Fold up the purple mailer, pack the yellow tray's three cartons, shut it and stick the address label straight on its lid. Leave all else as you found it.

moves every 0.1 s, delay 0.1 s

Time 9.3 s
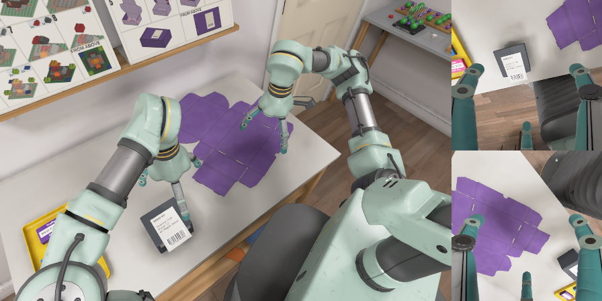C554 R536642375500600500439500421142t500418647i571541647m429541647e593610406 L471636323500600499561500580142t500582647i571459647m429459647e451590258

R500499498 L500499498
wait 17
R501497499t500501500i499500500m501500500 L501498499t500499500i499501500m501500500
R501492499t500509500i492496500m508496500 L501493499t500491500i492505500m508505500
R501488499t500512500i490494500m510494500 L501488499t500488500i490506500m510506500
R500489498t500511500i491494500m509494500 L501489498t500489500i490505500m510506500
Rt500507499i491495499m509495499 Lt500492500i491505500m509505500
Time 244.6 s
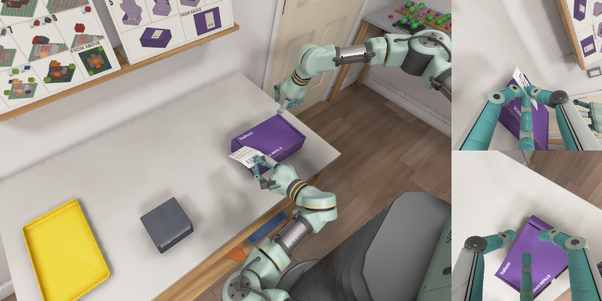C554 R557664426485597521556526421043t500470646i526515646m475515646e633590398 L530664363443529577483404524000t500507646i506496646m495496647e516651267

L537498551
L538498551
L538498552e542485548
L536498549500500499500e541482544
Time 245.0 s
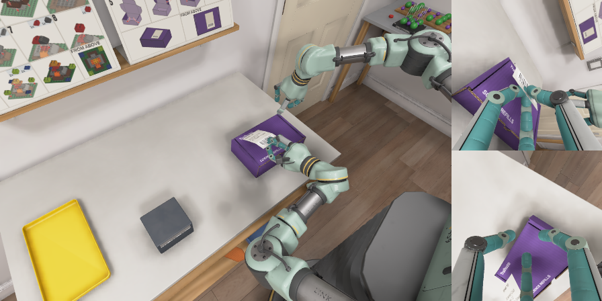C554 R557665426485597521556526421043t500470646i526515646m475515646e633590398 L543664383444530577482405525000t500507646i506496646m495496647e530650285

L524497533
R500499498
L502499501
L499499497500501500500
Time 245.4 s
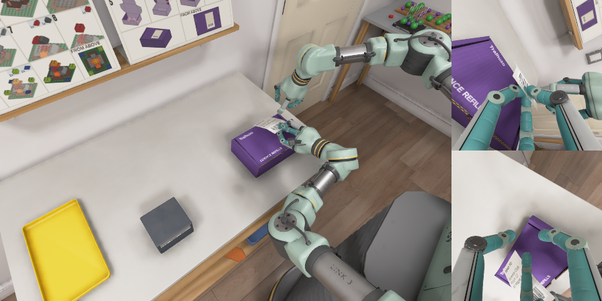C554 R558665426485597521556526421043t500470646i526515646m475515646e633590398 L553664396444531577482405525000t500507646i506496646m495496647e541646296

hold
hold
hold
hold
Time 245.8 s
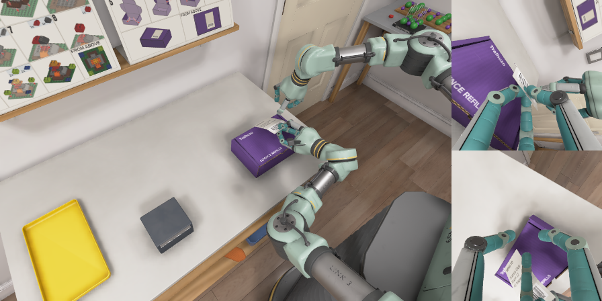C554 R557665426485597521556526422043t500470646i526515646m475515646e633590398 L553664396445531577482405525000t500507646i506496646m495496647e541646296

R500498498
hold
R500497497
hold
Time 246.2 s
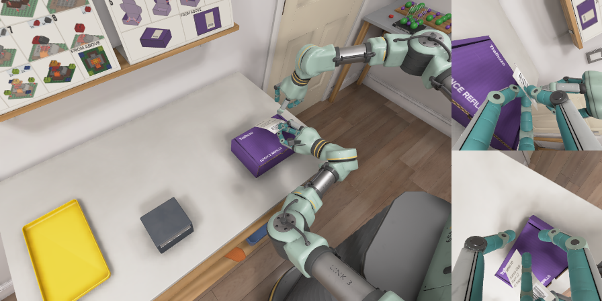C554 R557665426485597521556526421043t500470646i526515646m475515646e633590398 L553664396445531577482405525000t500507646i506496646m495496647e541646296

hold
hold
R486498489 L500508498500499500500
R471498479500499500500 L499518497
R459498471 L500525496
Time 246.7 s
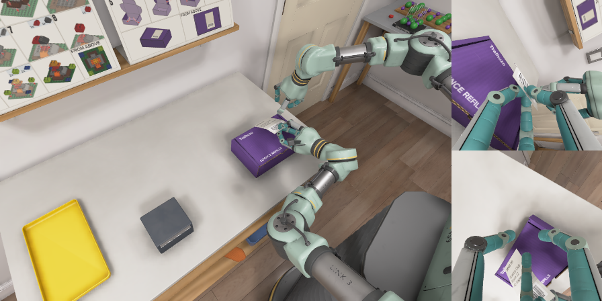C554 R557664426485597521556526421043t500470646i526515646m475515646e633590397 L553664396444531577482405525000t500507646i506496646m495496647e541646296

R459498471 L500523495
R466503476 L502519494
R476508482 L504516493
R488513490e484508493 L505514493
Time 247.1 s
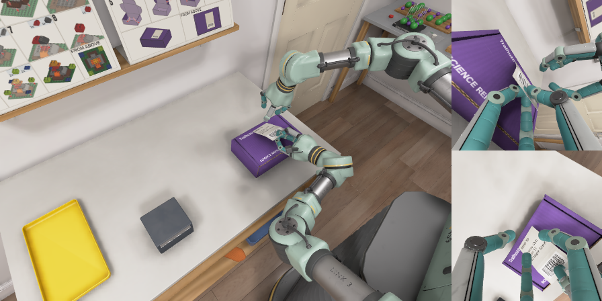C554 R542665416485597521557525422043t500470646i526515646m475515646e619591393 L553673395444531577482405525000t500507646i506496646m495496647e543650295

R496514495 L505513493
R500510499 L504509495
hold
R500499498
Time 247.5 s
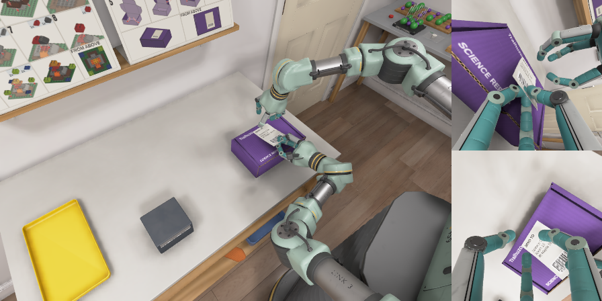C554 R540670414485597521557525422043t500470646i526515646m475515646e616593392 L554678393444531577482405525000t500507646i506496646m495496647e544652293

L500498498
hold
hold
hold
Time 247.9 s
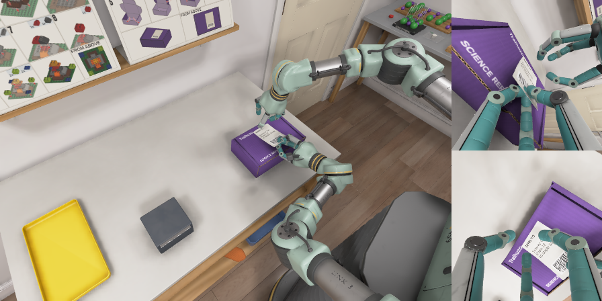C554 R539670414485597521557526422043t500470646i526515646m475515646e616593392 L554679393444531577482405525000t500507646i506496646m495496647e544653293

R500498498 L499498498
hold
L499497498
hold
hold
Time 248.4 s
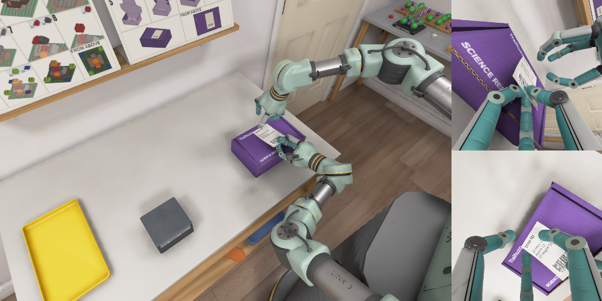C554 R539670414485597521557526422043t500470646i526515646m475515646e616593392 L554678393444531577482405525000t500507646i506496646m495496647e544653293

hold
R498504498 L499499498500501500500
R497510497 L498499497500502500500
R495515496
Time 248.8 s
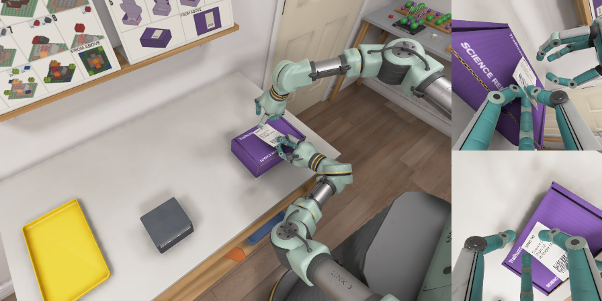C554 R539671414485597521557526422043t500470646i526515646m475515646e615593392 L554678393444531577482405525000t500507646i506496646m495496647e544652293

R495516496 L499498497500502500500
R496514498
R499513498
R500512498
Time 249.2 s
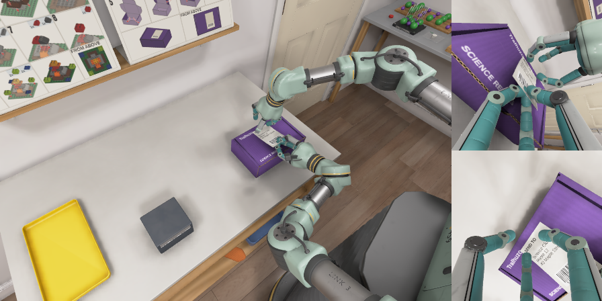C554 R537677413485597521557525422043t500470646i526515646m475515646e613597391 L554678392446531578482405526000t500507646i506496646m495496647e542652292

R501510498
R500507499
R501505499i500500501m499501501
Rm498502501
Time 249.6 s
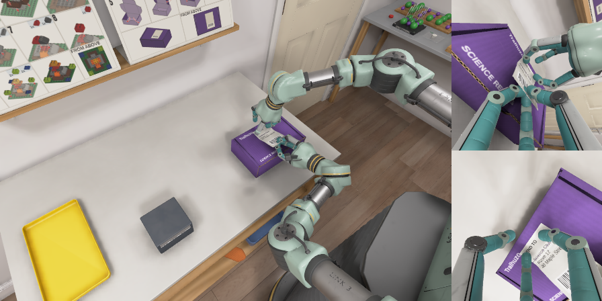C554 R537679413485597521557526422043t500470646i526515645m475514646e612600390 L554678392446531578482405526000t500507647i506496646m495496647e542652292

R501505499
Ri500501502
Rm498502502 Lt500500498
Rm498503502 Lt500505499
Ri501501502m498503502 Lt500505499
